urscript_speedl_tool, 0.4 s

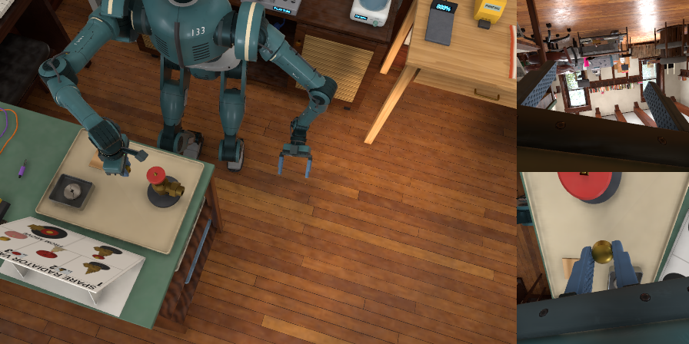R -368 1123 501, -1 100 0, -2 0 -100, 24. L 194 1546 678, -14 35 -93, 91 -33 -26, 109. Base. Camera 2121, 3 91 40, 100 -3 0

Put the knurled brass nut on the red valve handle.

speedl(in_tool([0.078, 0.002, -0.005, 0.00, 0.00, -0.72]), a=5) # right
rq_move(223) # right
speedl(in_tool([0.000, 0.000, 0.000, 0.00, 0.00, 0.00]), a=5) # left
rq_move(3) # left
set_base([0.000, 0.000, 0.000])
